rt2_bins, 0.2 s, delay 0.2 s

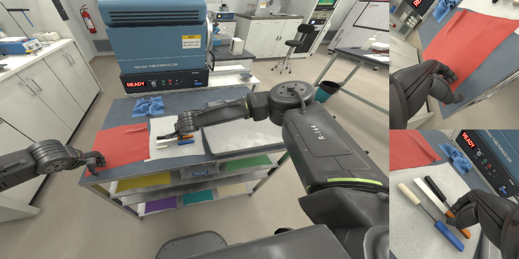R 551 -24 21, 0 0 -100, 98 21 0, 9, tips 12 28 105, 17 49 105, 3 48 105, -11 45 102, -23 45 92. L 446 311 17, -20 0 -98, -98 0 20, 34, tips 12 -16 105, 17 -62 105, 3 -63 105, -11 -63 102, -23 -65 92. Base. Camera 132 -14 505, 68 -13 -72, -19 -98 0

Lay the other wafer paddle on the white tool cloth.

0 128 128 128 128 128 128 213 128 127 128 128 129 128 128 130 128 128 129 128 128 130 128 130 134 128 128 128 128 147 128 128 128 128 128 128 128 128 128 128 128 128 128 128 128 128 128 128
